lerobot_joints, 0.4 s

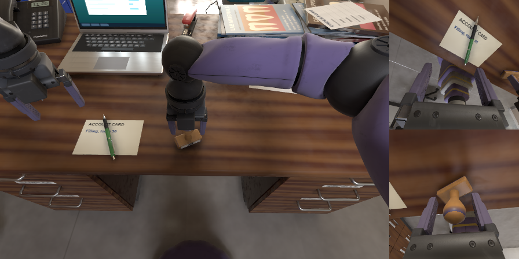R joints 97 12 -98 88 88 -82 76, 382 20 48, 0 -1 -100, 0 -100 1, 54. L joints 98 66 -79 104 92 -99 63, 371 259 132, 0 -1 -100, 43 -90 1, 68. Torso joints 242. Camera 141 3 400, 56 1 -83, 1 -100 0
{"right_j1.pos": 97.4, "right_j2.pos": 11.8, "right_j3.pos": -97.9, "right_j4.pos": 87.5, "right_j5.pos": 88.4, "right_j6.pos": -81.9, "right_j7.pos": 75.9, "right_grip.pos": 79, "left_j1.pos": 98.0, "left_j2.pos": 66.5, "left_j3.pos": -78.9, "left_j4.pos": 104.5, "left_j5.pos": 92.0, "left_j6.pos": -99.3, "left_j7.pos": 63.3, "left_grip.pos": 100, "t1.pos": 241.6}

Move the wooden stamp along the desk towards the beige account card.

{"right_j1.pos": 98.9, "right_j2.pos": 12.1, "right_j3.pos": -96.6, "right_j4.pos": 88.1, "right_j5.pos": 89.8, "right_j6.pos": -83.6, "right_j7.pos": 76.0, "right_grip.pos": 90, "left_j1.pos": 98.0, "left_j2.pos": 66.5, "left_j3.pos": -78.9, "left_j4.pos": 104.6, "left_j5.pos": 92.0, "left_j6.pos": -99.3, "left_j7.pos": 63.3, "left_grip.pos": 100, "t1.pos": 241.6}
